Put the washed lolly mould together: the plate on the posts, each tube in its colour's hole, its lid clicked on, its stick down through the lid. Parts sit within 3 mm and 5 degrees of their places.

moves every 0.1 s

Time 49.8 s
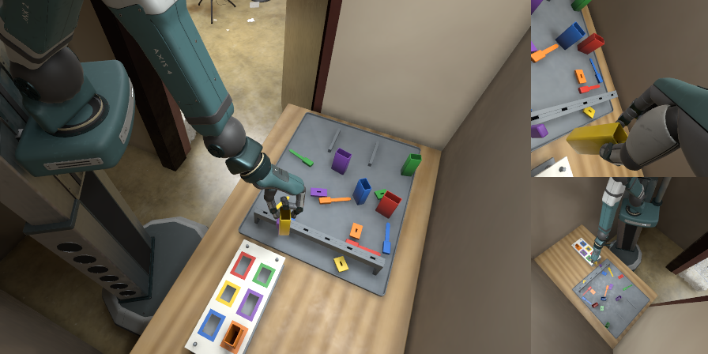C554 R505655333500596471600499497010t515529625i515565625m507544571e443523359

R445524441503523500500
R446525443503522500500
R449526447502521500500
R459524457501516500500
R470520469500512500500
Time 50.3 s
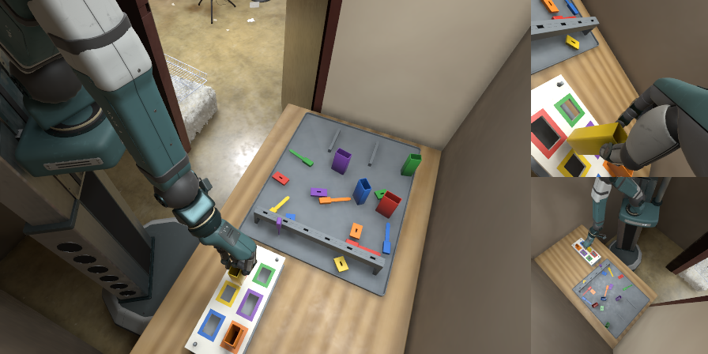C554 R480667308491597478593500462010t515529625i515565625m507544571e440530341

R483512482
R492504492
R497500497
hold
hold
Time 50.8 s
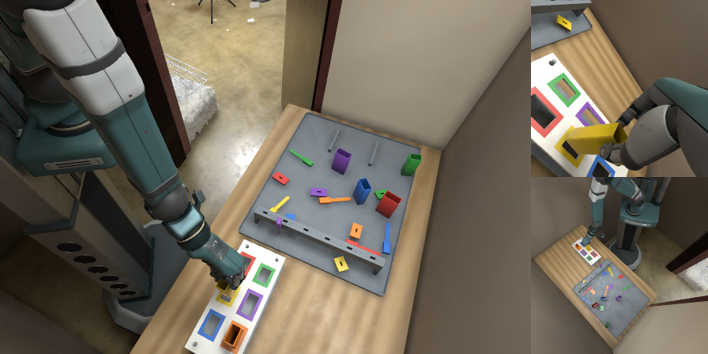C554 R475670304490597478590500457010t515529625i515565625m507544571e440532337

hold
R498505497500500501500
R497509495
R498510496499500501500
R499508499
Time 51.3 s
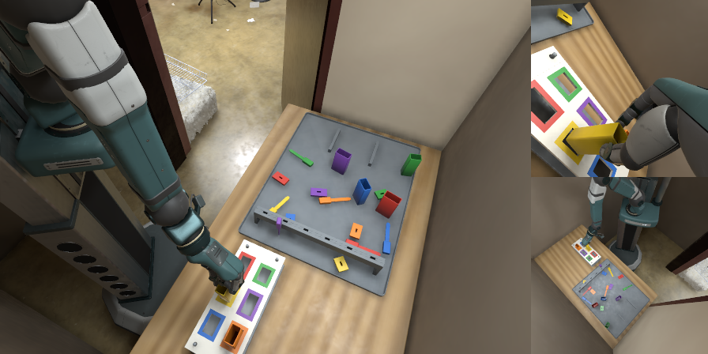C554 R475673302489597478590501457010t515529625i515565625m507544571e441534335

R500507501
R500507501
R500505500
R500502500500500500500
hold
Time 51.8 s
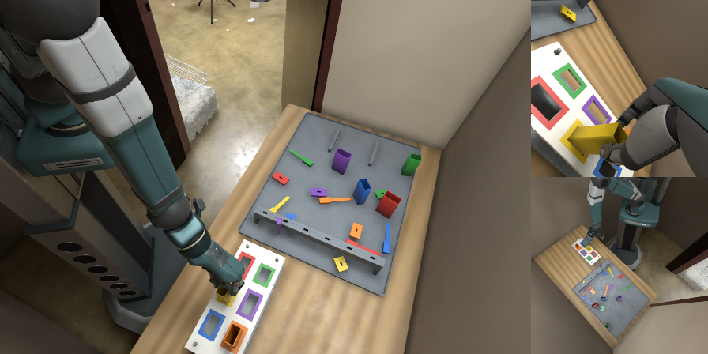C554 R475676303489597477590501457010t515529625i515565625m507544571e443537333

hold
R501506502500499500500
R502512504499498500500
R502517504
R501519503
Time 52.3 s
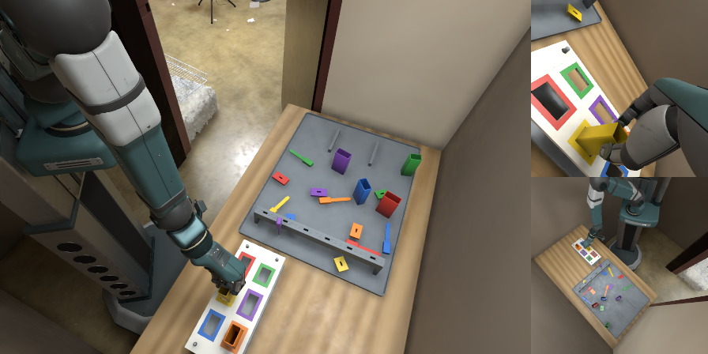C554 R475680304489597476591500459010t515529625i515565625m507544571e445541332

R500516502
R501511501t499502499i500498499
R501505500t500501500i500499500
R500501500t500499500i500501500
Rt500497500i500504500
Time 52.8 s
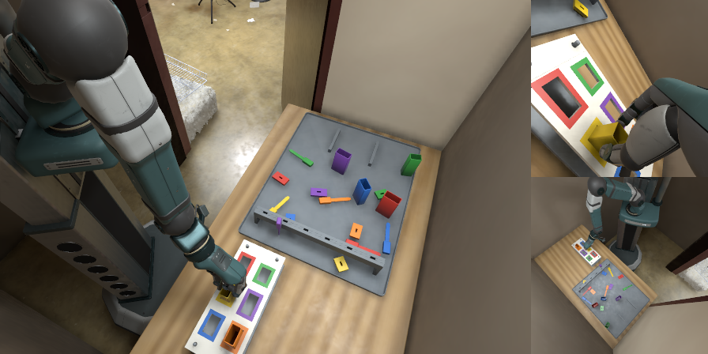C554 R475685304489597477591500459011t515529625i515566625m507544571e448545330

Rt500495500i500506500
Rt500495500m500500502
Ri500502500
Rm500500502
Ri500499500m500500502
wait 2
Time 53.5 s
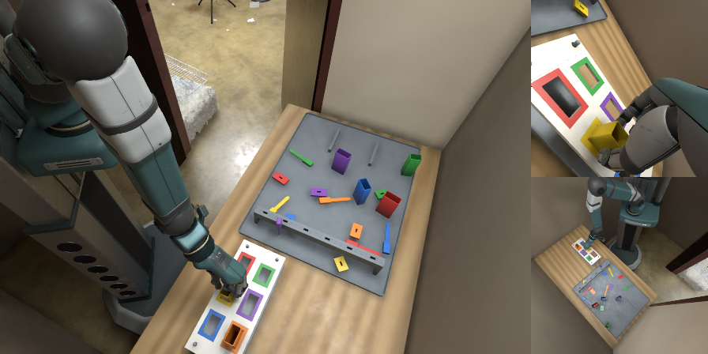C554 R475685304489597477591500459019t515523625i515571625m507543573e448545330

R503486501501501499500t500497500i500502500
R508471504502501499500
R524461513504499498500i500502500
R542461523506496498500
R558473530507495497500
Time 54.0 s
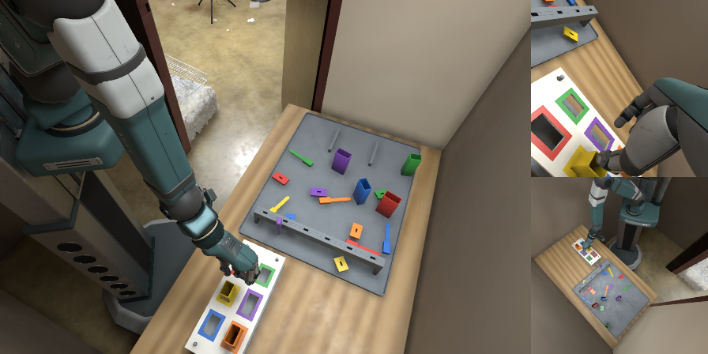C554 R485671309492598481592500461023t515521625i515573626m507544574e444533340

R566488535508496497500
R570502537510498496500
R571510538510500496500
R570517539510501496500
R569521539510502496500
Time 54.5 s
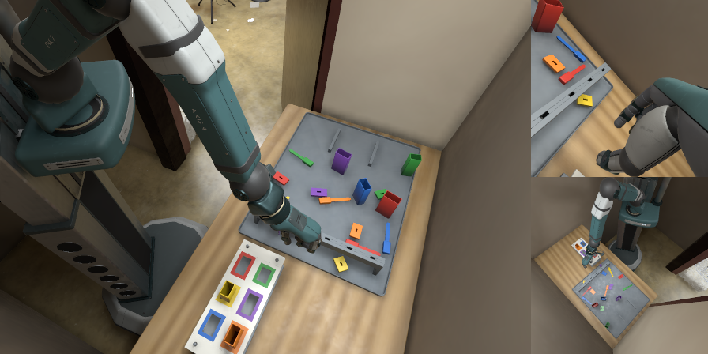C554 R520671327498600497593500463023t515521625i515573626m507544574e457540351

R568526538510503495500
R566530537509503495500
R563534535508502496500
R557535532506502496500
R543533525505501496500
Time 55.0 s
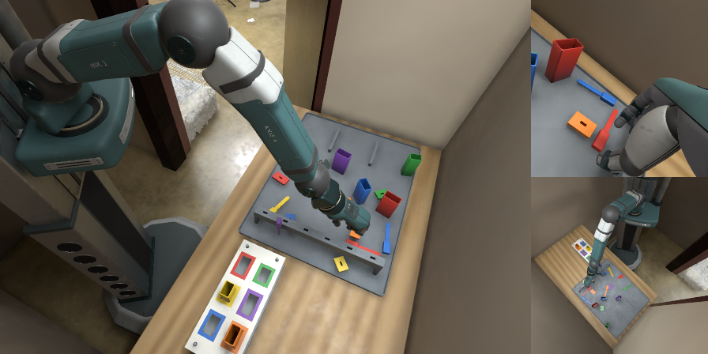C554 R554687345504599512591501459023t515520625i515573626m507544574e474564359

R528528516503501497500
R513517508
hold
R500502501
hold
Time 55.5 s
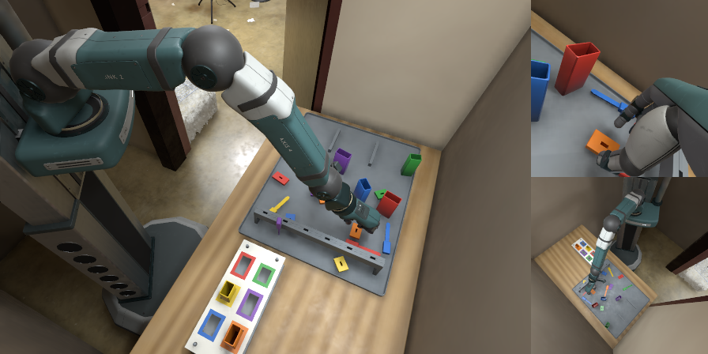C554 R562694349507599515591500459023t515520625i515573626m507544574e477574361

R500502500
R501508498
R502514498500501500500t500506500i500495500
R502518498
R501517499t500506500i500494500
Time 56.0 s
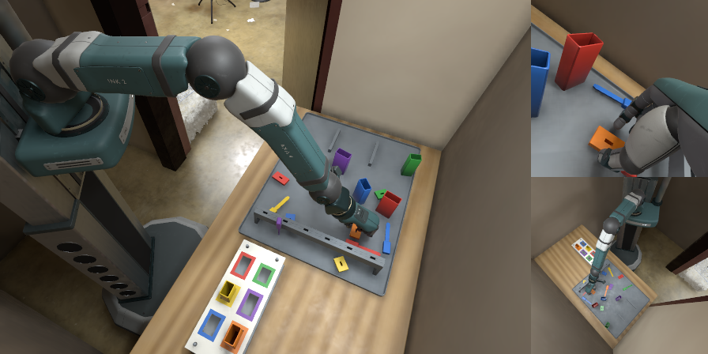C554 R562699349507599515591500458017t515524625i515570626m507544574e478579361

R500511500t500505500i500494500
Rt500499500i500494500
Rt500502499i500497499
R500501500500500500500t501503499m500500499
R500501500499499500500m500500498
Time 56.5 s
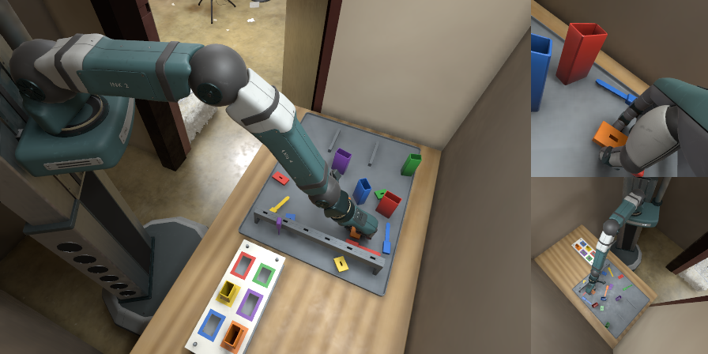C554 R563702348507599515591500458014t515526624i515566625m507544574e478581361

R500500500496495501500m500500497
R501500501492488503500
R502500503486480504500
R501501505480472504500
R500501505476467502500
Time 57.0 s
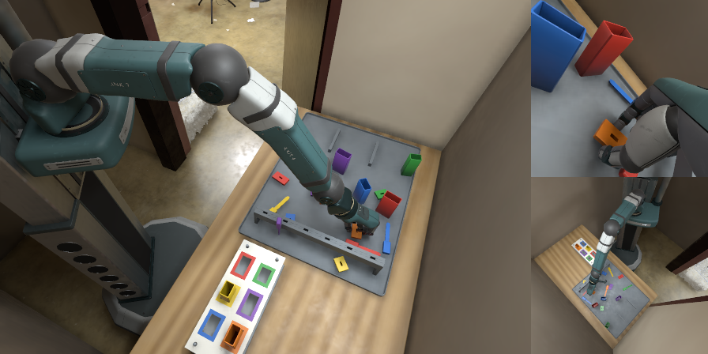C554 R563702349500600496599499485013t516527624i515567625m507544571e479582362

R499501505474465500500
R498502505473467497500
R497503505475471494500t499502500
R497502504480479494500
R497500502486486495500
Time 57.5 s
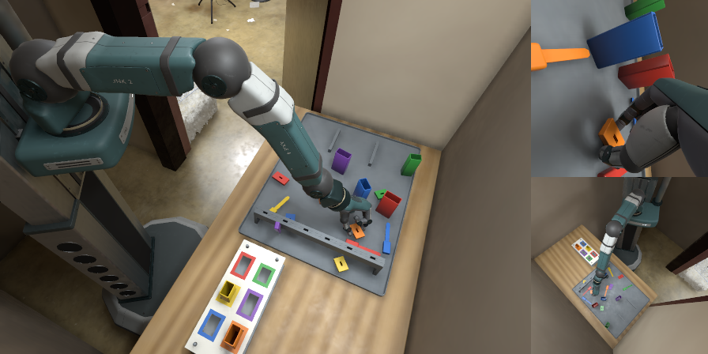C554 R562702350518589457592500538014t515526624i515567625m507544571e479581366

R497488499493493497500
R494474495498499499500
R485460486502504500500
R474453476503508501500
R463456465504510502500
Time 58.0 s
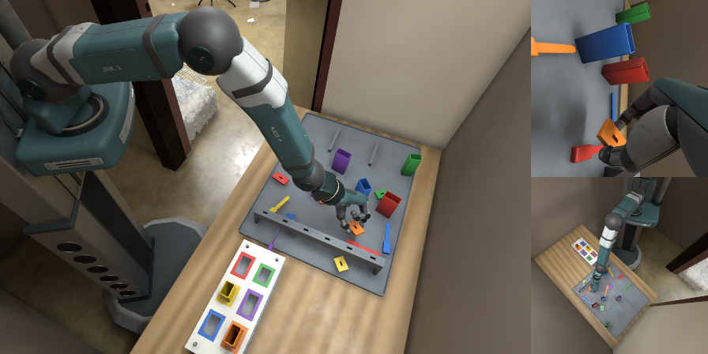C554 R556687345521586453592499539014t515526625i515567625m507544571e475565363

R454464457504513502500
R448473452505515502500
R446480450505516502500
R444486448505517502500
R444490446505519502500
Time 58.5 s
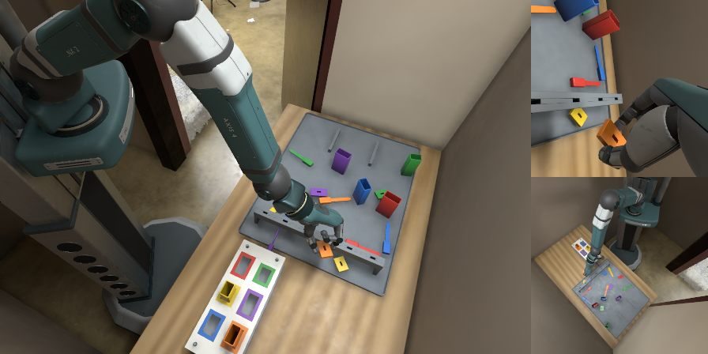C554 R529674322507590457599499514014t515526625i515567625m507544571e462546352

R443494446505520501500
R443497446505520501500
R442500446505520500500
R442502446504521500500
R444504447504520500500
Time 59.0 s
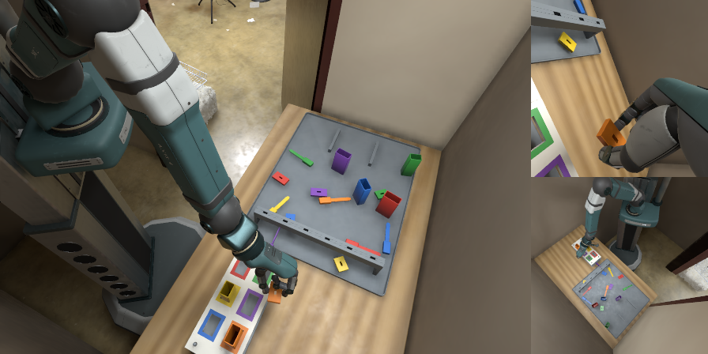C554 R500673297493594465598499479014t515526625i515567625m507544571e450540337

R447506451503519500500
R457508461502515500500
R469509472501510500500
R482506483500506500500
hold
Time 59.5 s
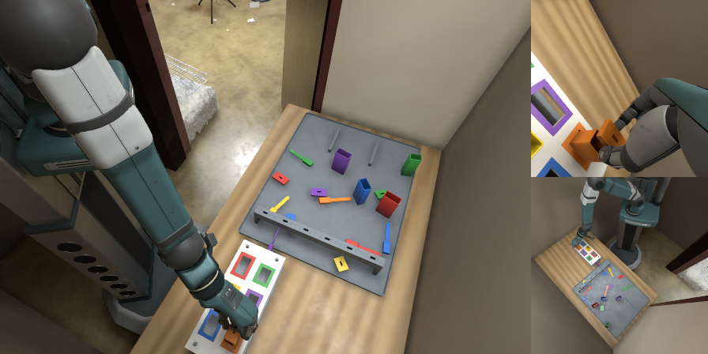C554 R481676281486595471590500457014t515526625i515567625m507544571e442542327

hold
hold
hold
hold
R499505500498499500500
R498509501497498500500
